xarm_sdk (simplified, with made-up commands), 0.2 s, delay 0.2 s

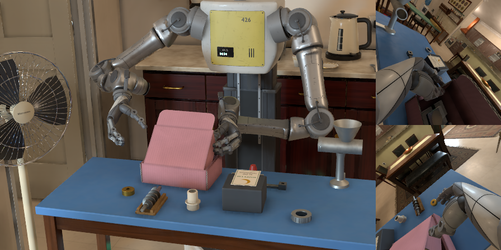R 635 -228 158, 35 78 -52, 74 -57 -36, 75, tips 11 5 134, 25 96 136, 7 96 135, -11 97 131. L 587 45 115, 87 -41 -26, -38 -91 17, 1, tips 17 -40 135, 25 -57 136, 7 -58 135, -11 -57 131. Base. Camera 2389 619 854, -89 -33 -33, -33 94 -4
right.set_servo_cartesian([634.8, -228.0, 158.3, -145.3, -50.7, 24.2])
right.set_gripper_position(612)
right.move_thumb(11.2, 5.5, 134.3)
right.move_index(25.0, 96.2, 135.6)
right.move_middle(6.6, 96.4, 135.3)
right.move_ring(-10.9, 97.0, 131.4)
left.set_servo_cartesian([587.0, 45.1, 115.5, 147.6, -72.0, 8.4])
left.set_gripper_position(9)
left.move_thumb(16.8, -40.3, 134.6)
left.move_index(25.4, -57.2, 135.9)
left.move_middle(6.5, -58.0, 135.3)
left.move_ring(-11.0, -57.3, 131.5)
base.move(0.0, 0.0, 0.0)

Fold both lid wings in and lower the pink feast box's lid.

right.set_servo_cartesian([684.1, -192.0, 159.0, -140.4, -41.1, 34.1])
right.set_gripper_position(613)
right.move_thumb(11.6, 5.4, 134.4)
right.move_index(25.0, 96.4, 135.6)
right.move_middle(6.5, 96.6, 135.4)
right.move_ring(-10.9, 97.1, 131.4)
left.set_servo_cartesian([587.2, 44.3, 114.5, 147.0, -71.8, 8.7])
left.set_gripper_position(0)
left.move_thumb(17.9, -51.7, 131.3)
left.move_index(24.6, -53.3, 134.6)
left.move_middle(6.1, -51.4, 132.3)
left.move_ring(-11.0, -54.3, 130.3)
base.move(0.0, -0.1, 0.0)
